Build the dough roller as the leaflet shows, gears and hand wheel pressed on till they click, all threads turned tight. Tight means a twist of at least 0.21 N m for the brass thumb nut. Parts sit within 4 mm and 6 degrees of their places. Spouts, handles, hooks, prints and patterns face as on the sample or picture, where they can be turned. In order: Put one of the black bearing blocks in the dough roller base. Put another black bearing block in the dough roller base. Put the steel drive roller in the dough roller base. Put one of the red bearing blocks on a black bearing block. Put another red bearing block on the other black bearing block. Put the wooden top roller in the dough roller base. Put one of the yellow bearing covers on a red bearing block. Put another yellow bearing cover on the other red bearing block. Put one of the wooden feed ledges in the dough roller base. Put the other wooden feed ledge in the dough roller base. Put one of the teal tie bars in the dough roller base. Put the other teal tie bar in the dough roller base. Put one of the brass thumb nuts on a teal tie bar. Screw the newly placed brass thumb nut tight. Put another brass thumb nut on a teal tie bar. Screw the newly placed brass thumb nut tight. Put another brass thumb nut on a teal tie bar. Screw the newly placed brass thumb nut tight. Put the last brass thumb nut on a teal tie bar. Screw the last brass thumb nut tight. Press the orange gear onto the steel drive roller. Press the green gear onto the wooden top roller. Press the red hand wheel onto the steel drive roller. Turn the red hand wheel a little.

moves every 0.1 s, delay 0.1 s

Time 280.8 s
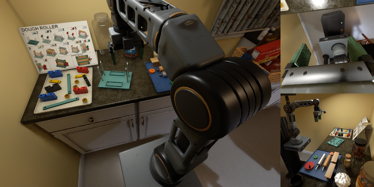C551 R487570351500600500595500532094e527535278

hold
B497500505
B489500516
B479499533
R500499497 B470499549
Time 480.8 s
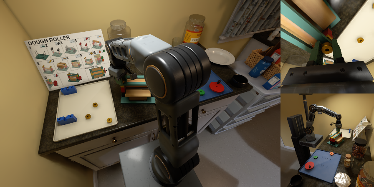C551 R475615364500600500438500422028e516539295

hold
R500500500500500500500
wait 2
R500500500500483500500
R500500500500466500500
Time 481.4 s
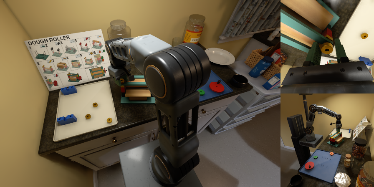C551 R475615364500600500432500427037e516539295

R501500500500455500500
R501500500500450500500
R500500500500448500500
R500500500500447500500
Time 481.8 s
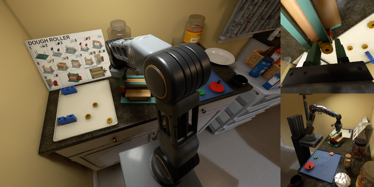C551 R475615364500600501487501401037e516539295

R500500500500447500500
R500499500500447500500
R500500500500447500500
R500500500500447500500
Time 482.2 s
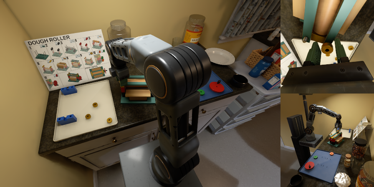C551 R475615364500600501561501421037e516539295

R500500500499447500500
R500500500499447500500
R500500500500447500500
R500500500500447500500
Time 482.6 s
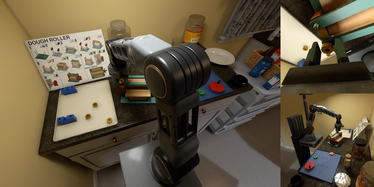C551 R475615364500600500599500487037e516539295

R500500500500447500500
R500500500500447500500
R500500500500447500500
R500500500500447500500
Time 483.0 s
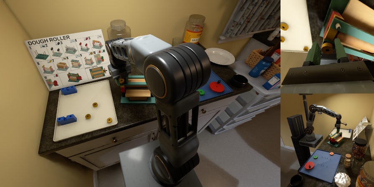C551 R475615364500600500579500561037e516539295

R500500500500447500500
R500500500500447500500
R500500500500447500500
R500500500500447500500
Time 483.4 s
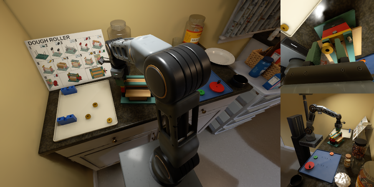C551 R475615364500600500512500599037e516539295

R500499500500447500500
R500499500500447500500
R500500500500447500500
R500500500500447500500
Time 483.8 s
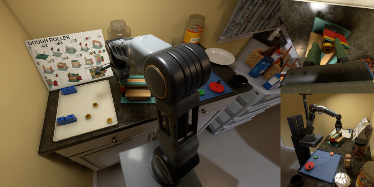C551 R475615364500600500438500578037e516539295

R500500500500447500500
R500500500500448500463
R500500500500453501500
R501500500500460501500
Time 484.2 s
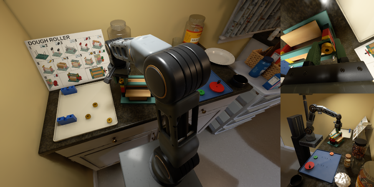C551 R475615364500600500401500512037e516539295

R501500500500476500500
hold
hold
hold
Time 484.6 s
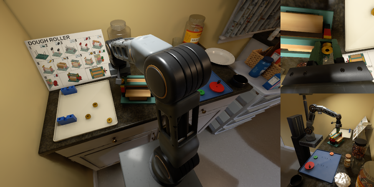C551 R475615364500600500404500474025e516539295

hold
hold
R500500500500516500500
R500500500500534500500
R500500500500545500500
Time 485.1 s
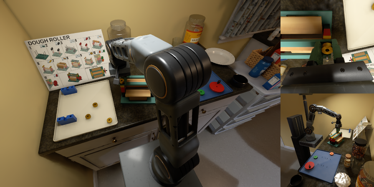C551 R475615364500600500401500490025e517539295

R500500500500550500500
R500500500500553500500
R500500500500553500500
R500500500500553500500
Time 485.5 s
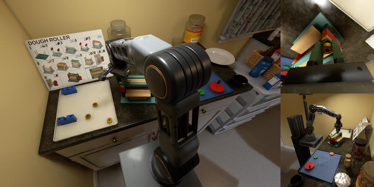C551 R475615364500600501420499560025e517539295

R500500500500553500500
R500500500500553500500
R500500500500553500500
R500500500500553500500
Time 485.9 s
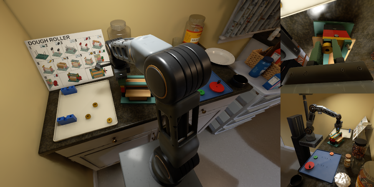C551 R475615364500600501486499599025e517539295

R500500500500553500500
R500500500500553500500
R500500499500553500500
R500500499500553500500
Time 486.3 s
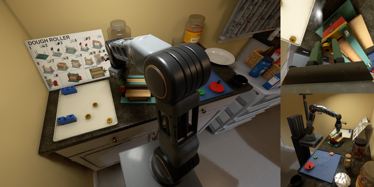C551 R475615364500600501560499580025e516539295

R500500499500553500500
R500500499500553500500
R500500499500554501500
R500500499500554501500
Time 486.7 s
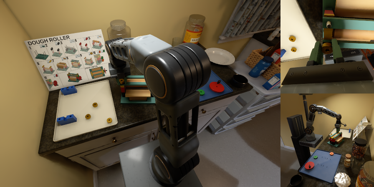C551 R475615364500600501599500513025e516539295

R500500499500553500500
R500500499500553500500
R500500499500553500500
R500500499500553500500
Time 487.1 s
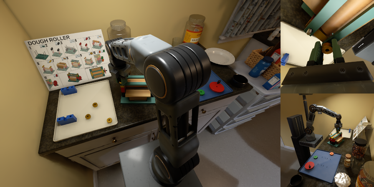C551 R475615364500600500579500439025e516539295

R500500499500553500500
R500500499500553500500
R500501499500553500500
R500501500500553500500
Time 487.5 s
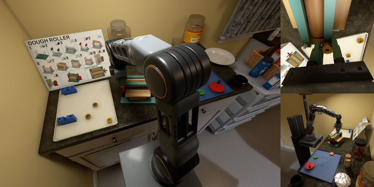C551 R475616364500600500512500401025e516539295

R499501500500553500512
R499501500500548500500
R499501500500540500500
R500501500500524500500
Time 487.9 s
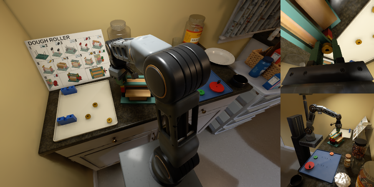C551 R475616364500600500437500422026e516539296

hold
R500499500
R500499500
hold
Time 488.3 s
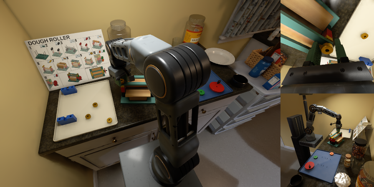C551 R475616364500600500432500427037e516539295

hold
R500500500500484500500
R500500500500467500500
R500500500500455500500
R500500500500450500500
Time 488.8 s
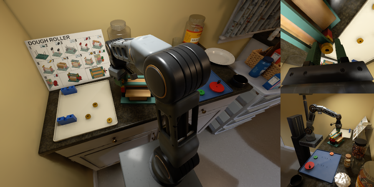C551 R475616364500600500451500413037e516539295

R500500500500447500500
R500500500500447500500
R500500500500447500500
R500500500500447500500
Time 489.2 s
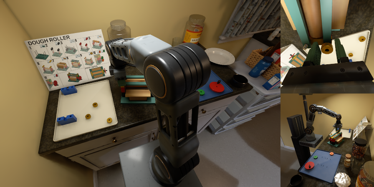C551 R475616364500600500525500403037e516539295

R500500500500447500500
R500500500500447500500
R500500500500447500500
R500500500500447500500
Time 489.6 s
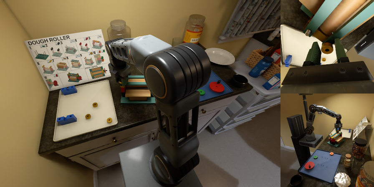C551 R475616364500600501591500458037e516539295

R500500500500447500500
R500500500500447500500
R501500500500447500500
R501500500500447500500
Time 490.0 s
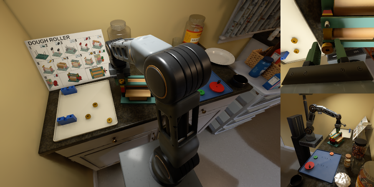C551 R475616364500600501597500526037e516539295

R500500500500447500500
R500500500500447499500
R500500500500447499500
R500500500500447500500
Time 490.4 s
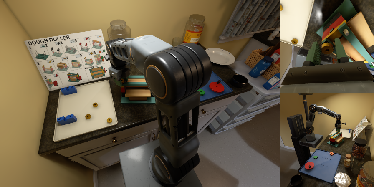C551 R475616364500600501549500587037e517539295

R500500500500447500500
R500500500500447500500
R500499500500447500500
R500499500500447500500
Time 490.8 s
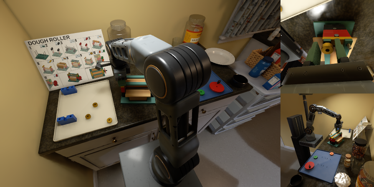C551 R475616364500600500473499596037e516539295

R500500500500447500500
R500500500500447500500
R500500500500447500500
R500500500500448500463
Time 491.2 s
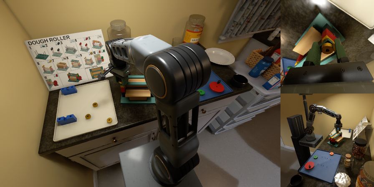C551 R475616364500600500413500549037e516539295

R500500500500453500500
R500500500500460500500
R500500500500476500500
hold
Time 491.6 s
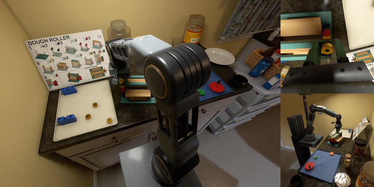C551 R475616364500600500402500482033e516539295

hold
hold
hold
hold
R500500500500516500500
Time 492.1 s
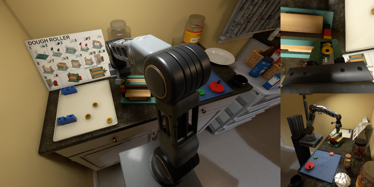C551 R475616364500600500403500475026e516539295

R500500500500533500500
R500500500500545500500
R500500500500550500500
R500500500500553500500
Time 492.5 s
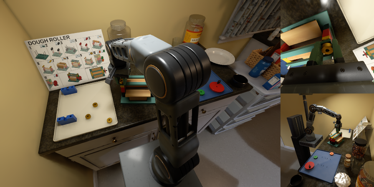C551 R475616364500600500403500525026e516539295

R500500500500553500500
R500500500500553500500
R500500500500553500500
R500500500500553500500
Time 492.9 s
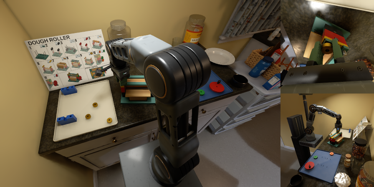C551 R475616364500600500449500586026e516539295

R501500500500553500500
R501500500500553500500
R500500500500553500500
R500500500500553500500
